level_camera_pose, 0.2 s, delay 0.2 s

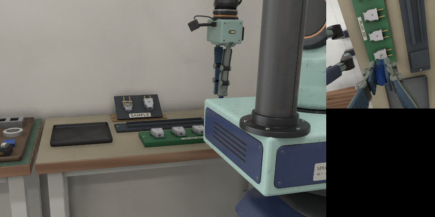R 159 188 973, -1 100 1, -27 -1 96, 16. Base. Camera 1179, 0 25 97, 100 -1 0
R540547493499600501473499596016 B500500500

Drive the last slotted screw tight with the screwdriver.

R540548493498600500427499569000
